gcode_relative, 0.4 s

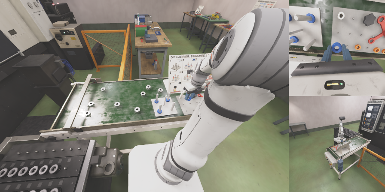R 390 -194 115, -1 0 -100, 20 -98 0, 30. Base. Head -6 48. Camera 2 142 597, 66 -7 -74, -10 -100 0

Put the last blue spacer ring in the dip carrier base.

G91 G1 X-16.1 Y76.5 Z17.1 A-0.1 B0.0 C13.4 S0.3
